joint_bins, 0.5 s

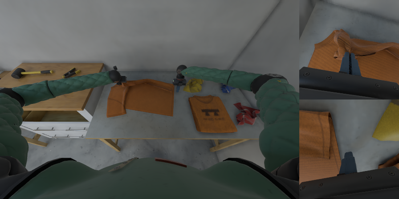R joints 71 42 -95 84 -93 81 -137, 789 -271 827, -24 0 -97, 0 -100 0, 0. L joints 63 53 -85 111 32 -64 71, 810 245 931, 62 0 -79, 0 -100 0, 3. Torso joints 803. Base. Head 0 53. Camera 140 1 1553, 60 0 -80, 0 -100 0

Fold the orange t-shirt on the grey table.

126 143 125 161 100 108 151 0 93 138 124 151 42 132 175 0 128 128 128 128 128 128
